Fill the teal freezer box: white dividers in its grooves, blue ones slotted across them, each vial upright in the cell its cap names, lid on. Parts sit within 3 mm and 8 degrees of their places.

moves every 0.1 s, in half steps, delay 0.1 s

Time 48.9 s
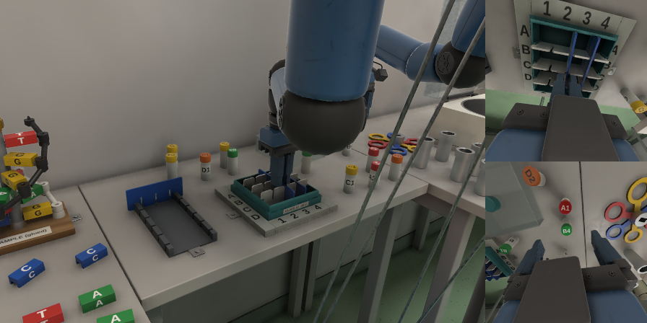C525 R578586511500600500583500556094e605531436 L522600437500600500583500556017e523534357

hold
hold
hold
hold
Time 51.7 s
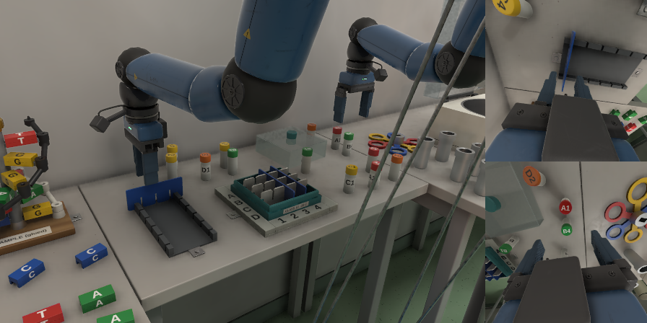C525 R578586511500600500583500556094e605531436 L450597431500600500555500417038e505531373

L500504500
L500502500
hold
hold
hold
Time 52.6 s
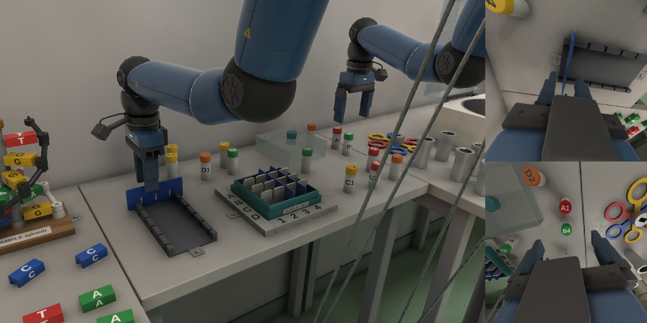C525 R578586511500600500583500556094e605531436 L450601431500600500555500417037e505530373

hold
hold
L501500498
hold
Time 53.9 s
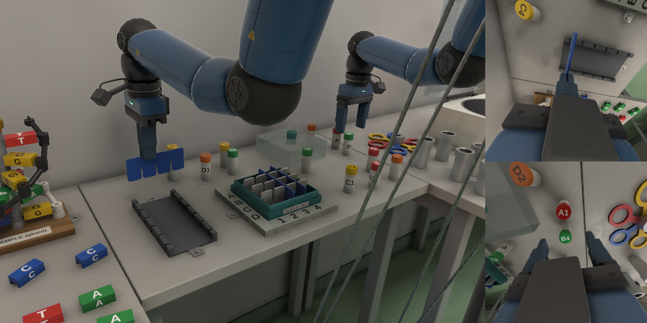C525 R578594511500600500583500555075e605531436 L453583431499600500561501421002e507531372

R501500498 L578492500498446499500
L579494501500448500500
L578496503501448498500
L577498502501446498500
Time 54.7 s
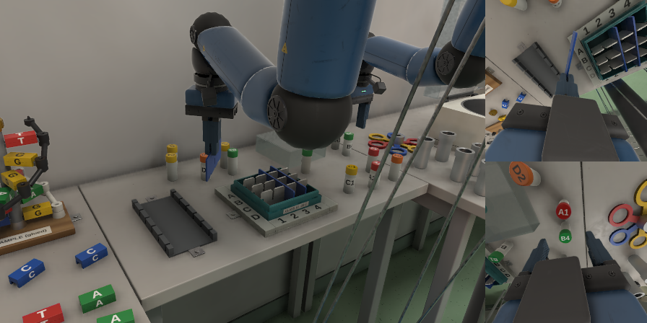C525 R578594511500600500583500556075e605531436 L487580431499600500599501489002e520534360

L577504502501448498500
L577506502501446498500
L575510501501446498500
L565514501501454498500
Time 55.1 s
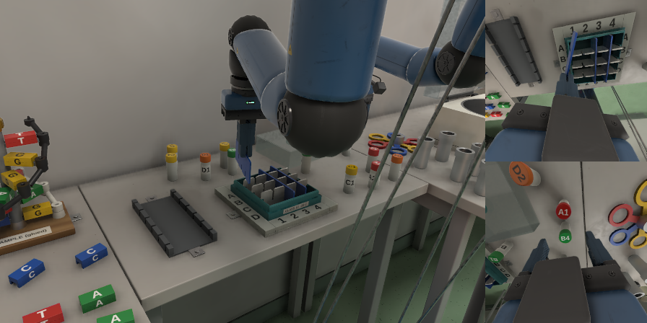C525 R578594511500600500583500556075e605531436 L504581432499600500596501529002e523534355

L550516501501462498500
L529516500499476497500
L510514500498490499500
L502510501500496500500
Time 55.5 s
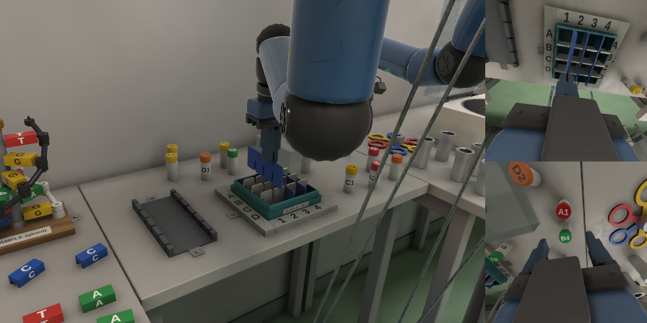C525 R578594511500600500583500556075e605531436 L515585432500600500584500554002e523534353

hold
hold
hold
R498516499500500500460 L501504498
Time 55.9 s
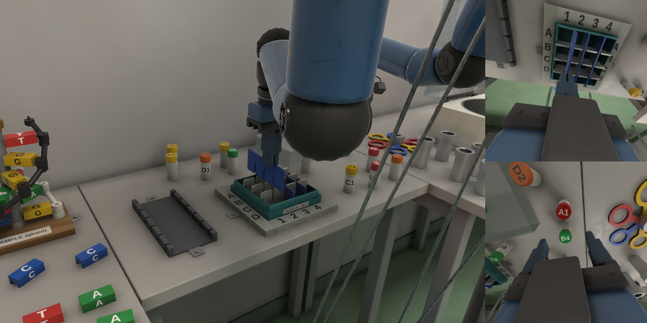C525 R578594511500600500583500556075e605531436 L515586432500600500583500556002e523534353

R497530498500500500460 L500512500
R497524498500500500460 L500524500
R498512499 L500532500
R500506500500500500460 L500540500
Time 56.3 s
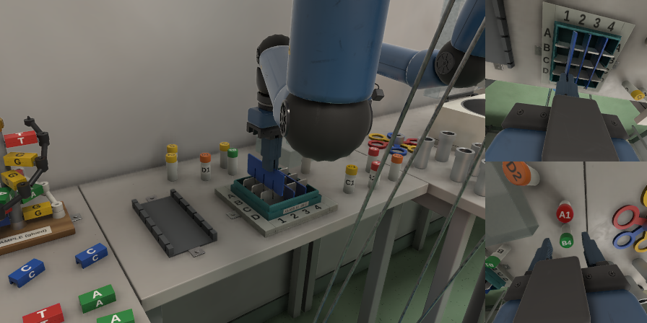C525 R578599511500600500583500556052e605531436 L515590432500600500583500556002e523534353

R500502500500500500460 L500544500
R500498500500500500465 L500540500
L500532500
L500518500
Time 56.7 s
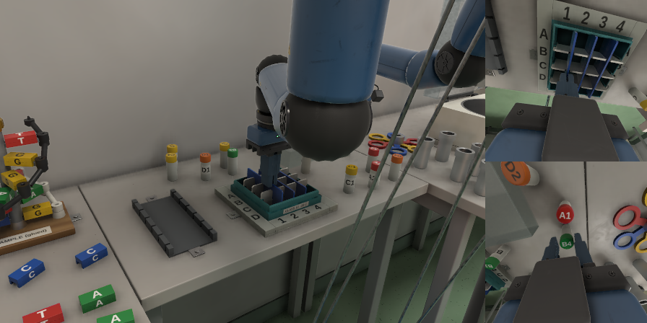C525 R578599511500600500583500556027e605531436 L515599432500600500583500556002e523534353

hold
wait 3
L501500498500502500516
hold
L500500500500500500500
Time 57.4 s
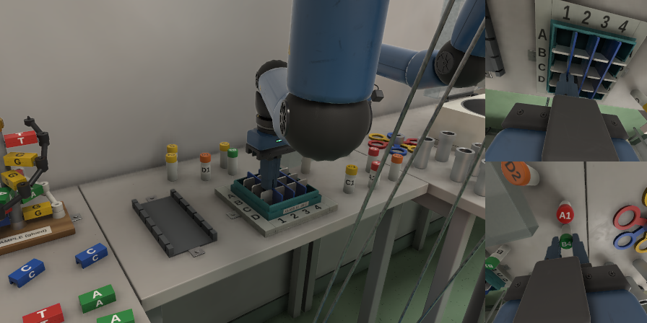C525 R578599511500600500583500556025e605531436 L515600432500600500583500555002e523534353

hold
hold
hold
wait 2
R500468500 L500476500500500500540
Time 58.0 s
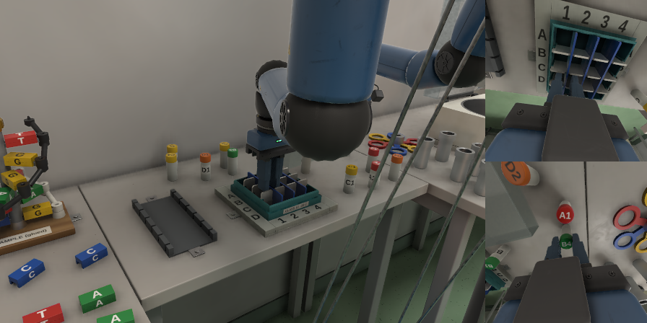C525 R578599511500600500583500556025e605531436 L515600432500600500583500555018e523534353

R498432496 L496456509500500500540
R492412487 L478458543500500500540
R481410475500500500500 L461472578500500500540
R458434452 L451484600500500500540
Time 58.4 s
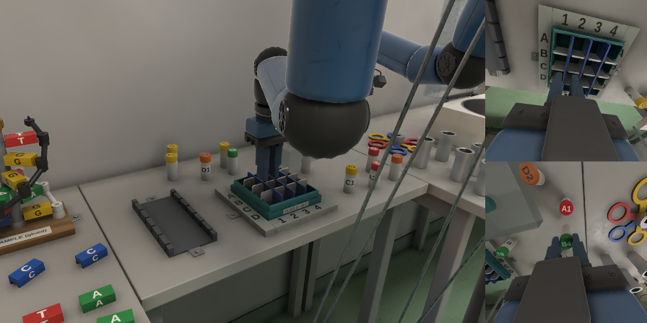C525 R577587509500600500583500556025e605532435 L513594436500600500583500555020e523534357

R436466427 L446492606500500500540
R423486411 L445496608
R421492404 L447498605
R420496401 L448500603
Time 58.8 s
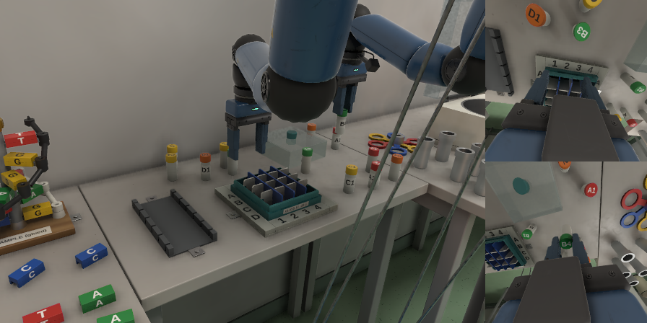C525 R565577495500600501583499556025e605533427 L502592459500600500583500555072e518530380

R420498401 L450500601
R419502403 L458502585
R419502403 L467504565
R419502403 L482508536
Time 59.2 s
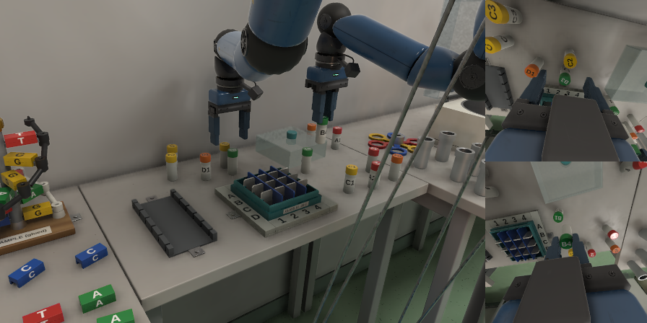C525 R548576474501600501583499556025e605534421 L491592480500600500583500555075e510519404

R421504404 L495510514
R433504417
R451504437 L501500498
R473508465
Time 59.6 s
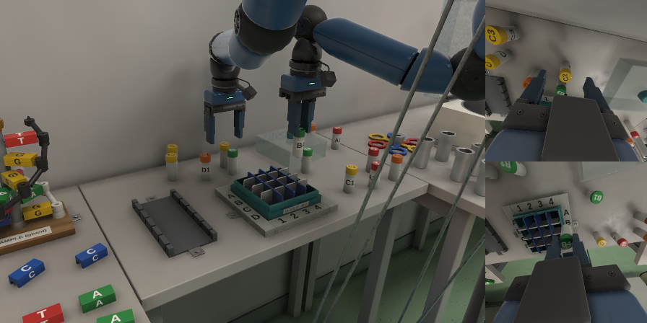C525 R531577455500600501583499556025e602533420 L489594485500600500583500555075e508514410

R489510488
R497506498
hold
hold
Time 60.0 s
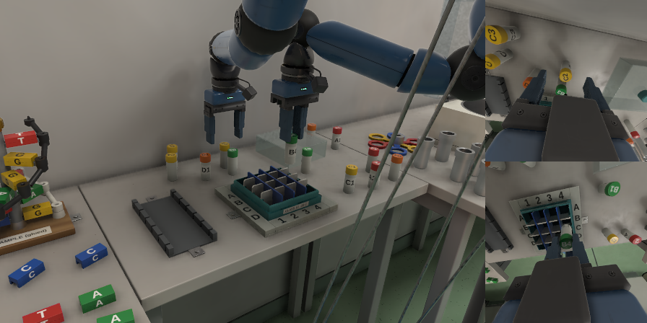C525 R528579450500600500583500555025e600533420 L489594485500600500583500555075e508514410

hold
R500500500
hold
R500508500 L500508500500500500460
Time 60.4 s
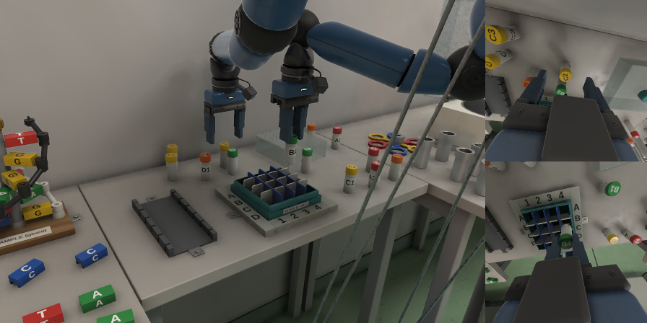C525 R528579450500600500583500556025e600533420 L489594484500600500583500555075e508514410

R500524500 L499524497500500500460
R500538500 L501528496500500500460
R500546500 L501518498500500500460
R500550500 L500508500500500500460
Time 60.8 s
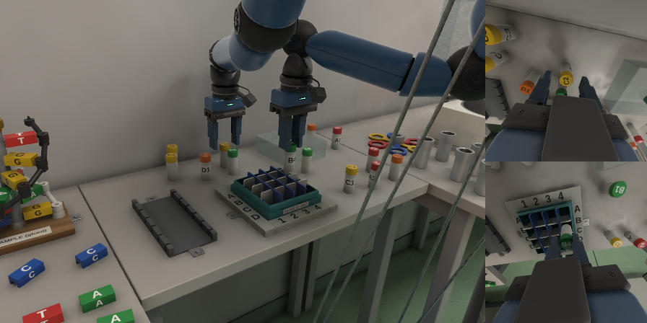C525 R528585450500600500583500556025e601533419 L489598484500600500583500555049e508513411

R500550500 L500502500500500500460
R500544500 L500500500500500500465
R500532500
R500518500
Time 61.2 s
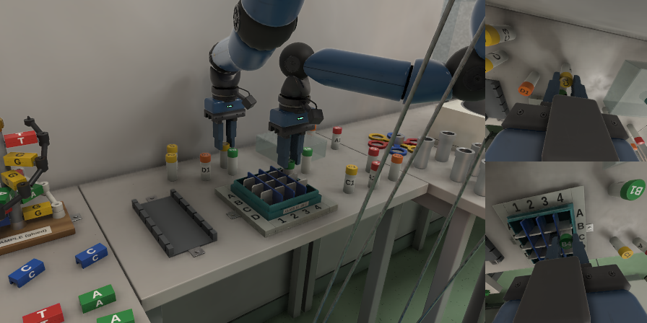C525 R528595450500600500583500556025e601533419 L489599484500600500583500555026e508513411

R500506500
hold
R501500498
hold
R501500498500500500513
hold
R500500500
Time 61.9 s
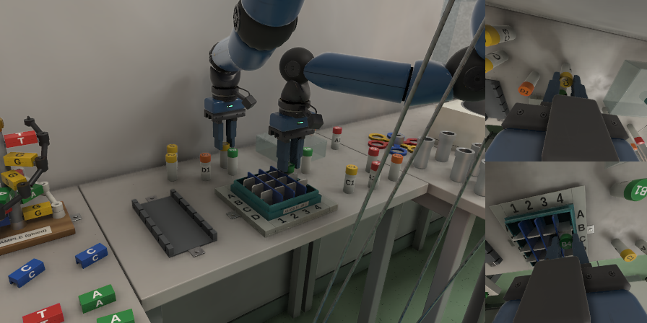C525 R528597450500600500583500555025e601533419 L489599484500600500583500555026e508513411

hold
hold
hold
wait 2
R502484501500500500537 L501462498
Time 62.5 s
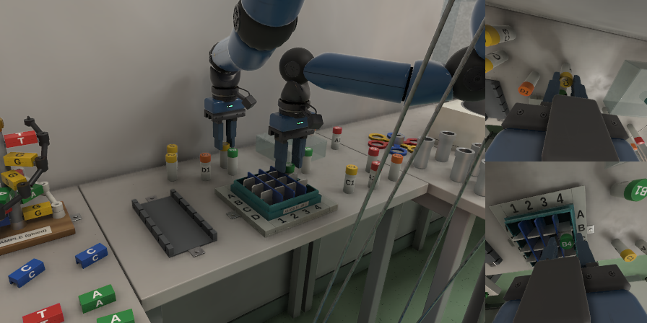C525 R528597450500600500583500556038e601533419 L489599484500600500583500555026e508513411

R509470504 L501424498
R541470521 L503406495
R575478539 L507406486
R592486549 L527432458
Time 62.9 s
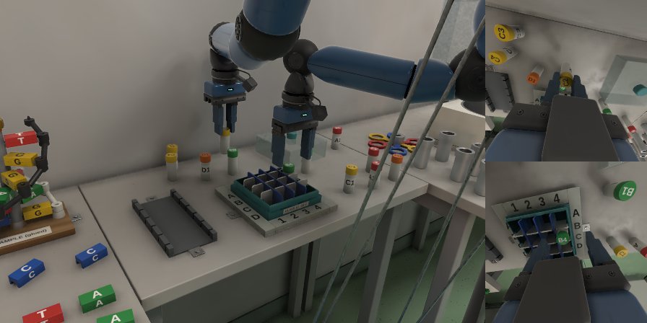C525 R531592453500600500583500556075e604534418 L489586484500600501583500555026e509517407

R600492552 L546462427
R602496553 L557484406
R602498553 L558492399
R601500555 L559498397
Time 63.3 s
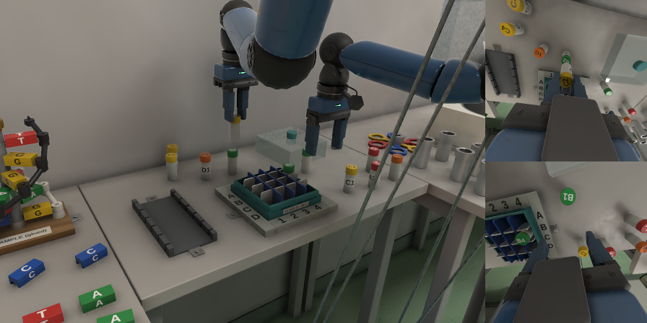C525 R552590464499600500583501556075e614534413 L497576470500600501583500555026e515526392

R599502554 L558502399
R601506555 L560506398
R598506555 L560508403
R583510545 L548510419
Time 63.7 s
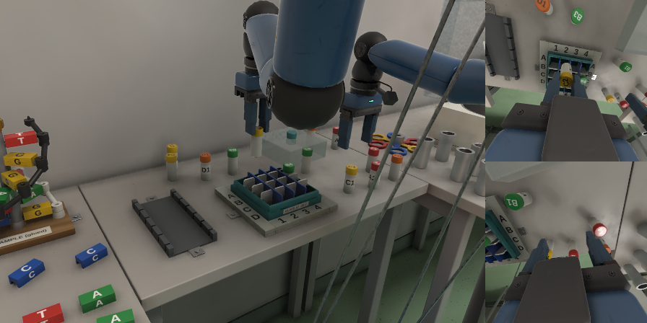C525 R574591476499600500583501556075e617534408 L510576448500600501583500555026e521533370

R562512533 L535512439
R534512521 L519512465
R513512509 L506512487
R502508504 L501508498
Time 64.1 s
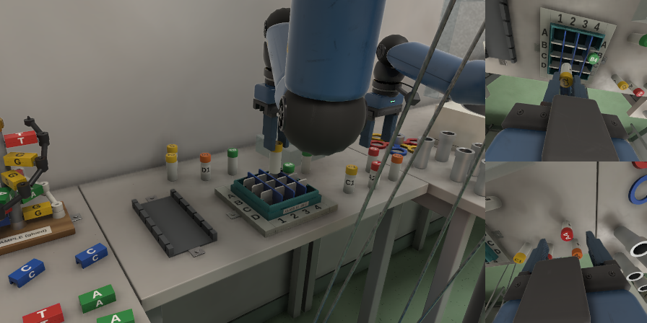C525 R588593483499600500583501555075e615534408 L518578435500600500583500555026e523534356

hold
hold
hold
R498514499500500500460 L501514498
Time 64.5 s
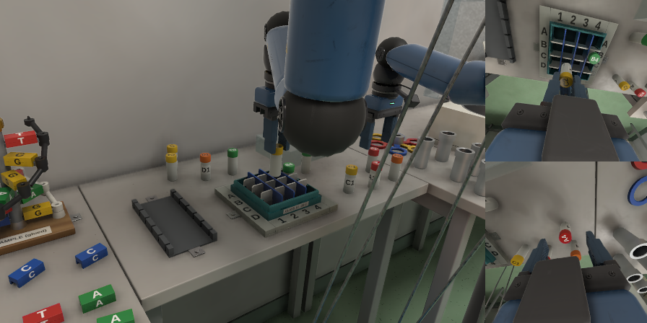C525 R588594483500600500583500556075e615534408 L518579435500600500583500555026e523534356

R494528498500500500460 L501532498
R496524499500500500460 L501544498
R500512500 L500548500
R500504500500500500460 L500550500
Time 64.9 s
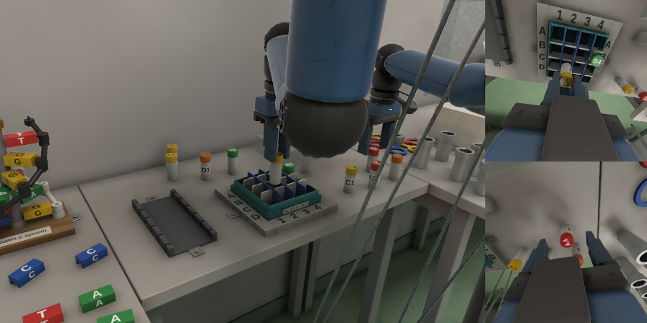C525 R587598483500600500583500556070e615534408 L519585434500600500583500555026e523534355

R500502500500500500460 L500546500
R500500500500500500460 L501536498
L500526500
L500514500
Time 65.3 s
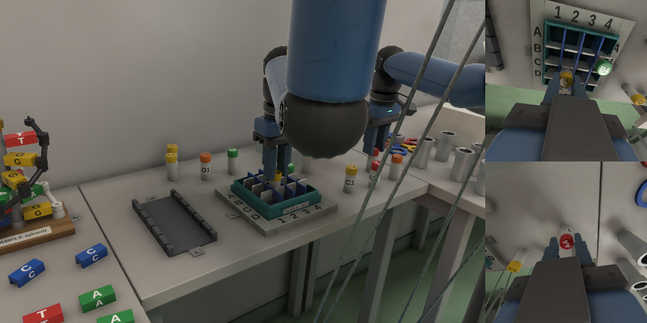C525 R587599483500600500583500556026e615534408 L519595434500600500583500555026e523534354

hold
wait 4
L500498500500500500512
hold
L500500500
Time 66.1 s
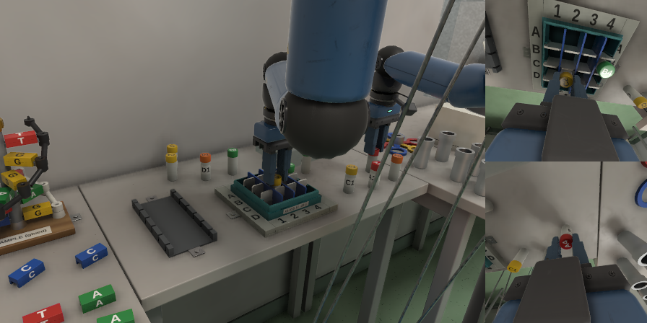C525 R587599483500600500583500556025e615534408 L519597434500600500583500555026e523534354

hold
hold
hold
hold
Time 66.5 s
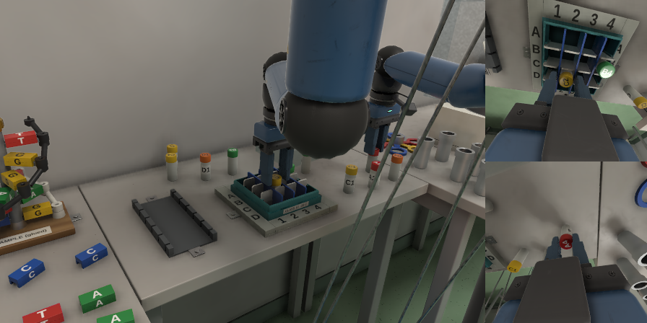C525 R587599483500600500583500556025e615534408 L519597434500600500583500555038e523534354

hold
hold
R498462499 L499484502500500500537
R495424497 L489472505
R481406492 L458472519
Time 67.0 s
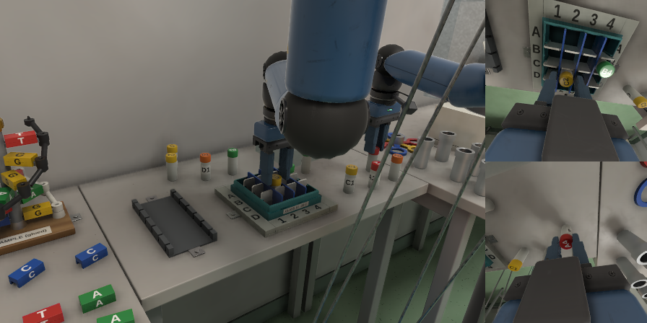C525 R587596483500600500583500556025e615534408 L519596434500600500583500555038e523534354

R464408485 L425478535
R439434475 L405486546
R419466469 L400492550
R406484464 L397496551
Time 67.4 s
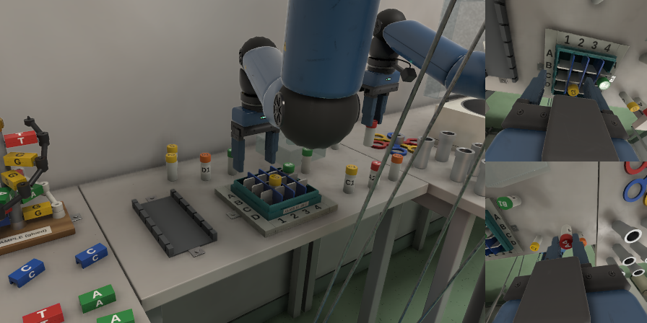C525 R580578480500600501583500555025e615534410 L505591441500600500583500555075e521534363

R401492461 L397498551
R399496460 L398500549
R400498458 L398500549
R399500460 L398502549
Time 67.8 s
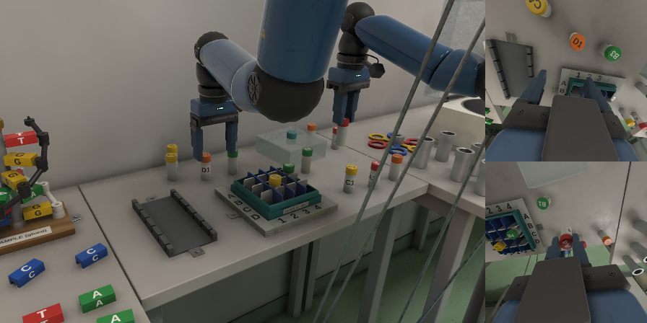C525 R559575472501600500583499556025e612534415 L482591452501600500583500555075e513530378

R399502460 L401506548
R399504460 L417508540
R401506461 L438510530
R419508466 L467512516
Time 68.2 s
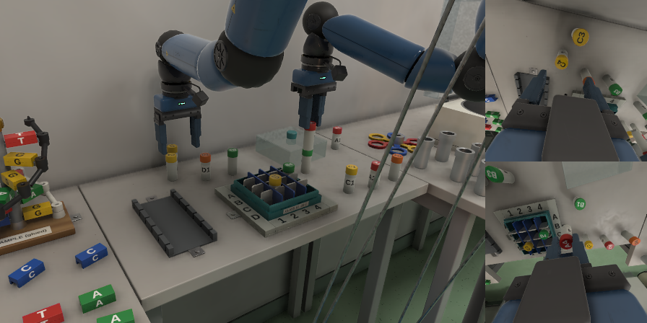C525 R537576463501600500583499556025e603533421 L461592462501600500583500555075e500522393

R439510472 L488510506
R467510485
R487510494
hold
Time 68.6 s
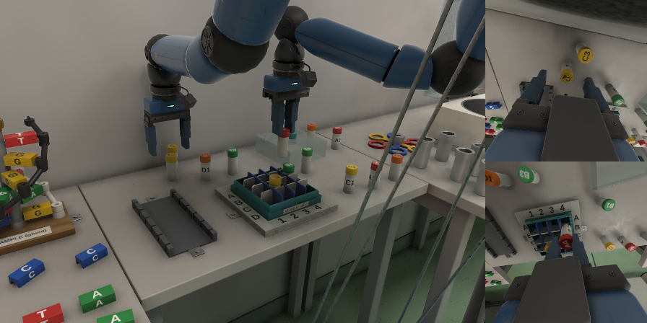C525 R524578457501600500583499556025e595532423 L456594464500600500583500555075e497519397

R500502500
hold
hold
R500516500 L504516498500500500460
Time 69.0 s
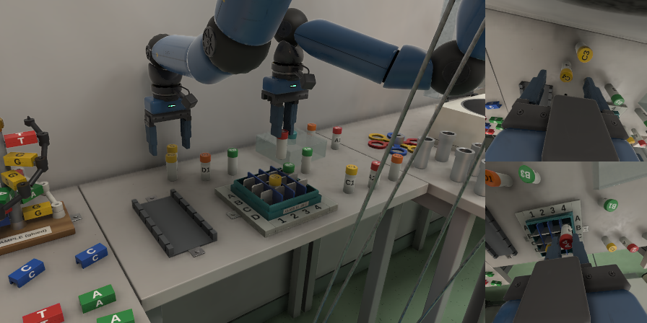C525 R523579457500600500583500556025e595532423 L457594464500600500583500555075e497520397

R500532500 L507530497500500500460
R500544500 L506524499500500500460
R499548502 L502512501
R500550500 L500504500500500500460
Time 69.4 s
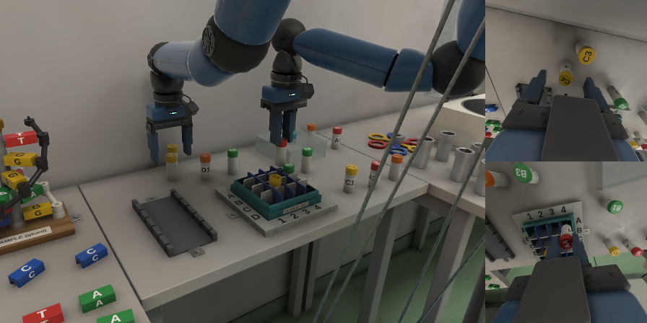C525 R523585457500600500583500556025e595532423 L457598464500600500583500555071e497519398

R500546500 L500500500500500500460
R500538500 L500500500500500500460
R500526500 L500500500500500500472
R500512500
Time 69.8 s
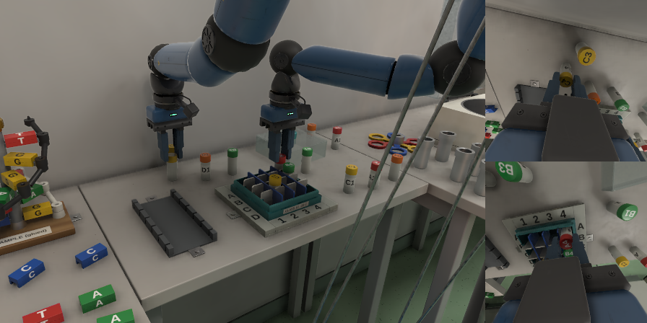C525 R523595457500600500583500556025e595532423 L457599464500600500583500555026e497519398

R500504500
hold
hold
R500500500500502500513
hold
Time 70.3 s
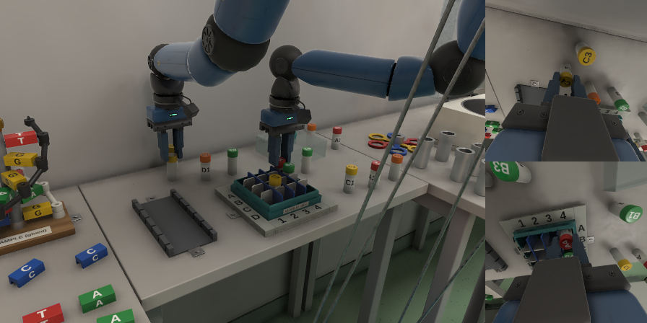C525 R523597457500600500583500555025e595532423 L457599464500600500583500555025e497519398

hold
hold
hold
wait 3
R502484501500500500537 L501462498
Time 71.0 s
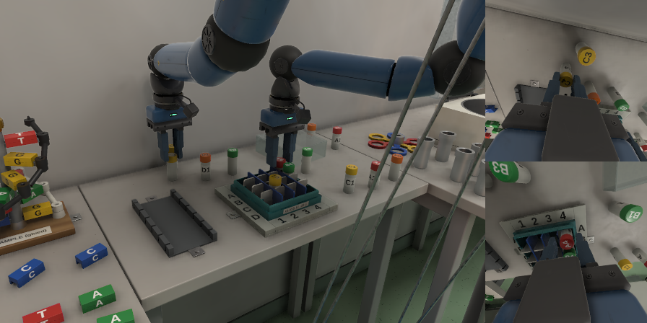C525 R523597457500600500584500555038e595532423 L457599464500600500583500555025e497519398

R507470507 L507424497
R529470535 L521406495
R554478566 L538408490
R566486584 L569432482
